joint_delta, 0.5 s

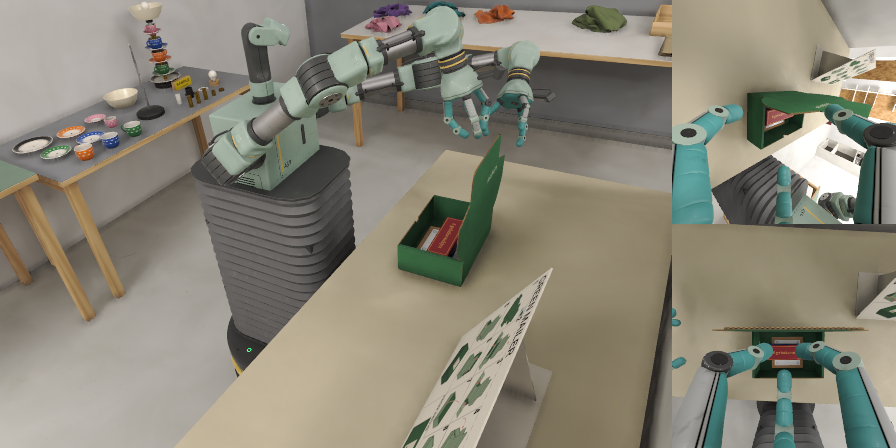R joints 130 -3 -114 48 -92 103 -46, 619 14 356, 36 0 -93, -47 -86 -18, 31, tips 0 -23 146, 20 12 146, -20 12 146. L joints 99 34 -79 37 -87 114 -79, 653 242 250, 10 -76 -64, 58 -48 66, 102, tips 0 59 147, 51 -30 146, -51 -29 146. Torso joints 238. Base. Camera 900 -1060 878, -44 69 -58, 87 49 -8

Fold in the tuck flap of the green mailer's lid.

R478481521447463522470501t500500500i500500500m500500500 L500500500500500500499501t500500500i501500500m500500500 B500500500
